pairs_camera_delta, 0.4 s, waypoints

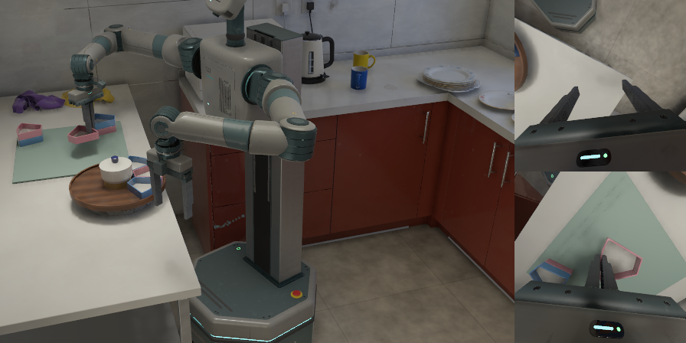R -640 -165 2413, 0 88 48, -59 39 -71, 4. L -236 100 1754, 0 88 48, 79 29 -54, 104. Base. Camera 1104, 0 -88 -48

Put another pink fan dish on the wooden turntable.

R: position x=+56 y=+28 z=-93 rotation rx=-0.1 ry=-22.1 rz=-12.5 grip=-4 | L: position x=+0 y=+0 z=+0 | base forward=+0 left=+0 turn_left=+0.0
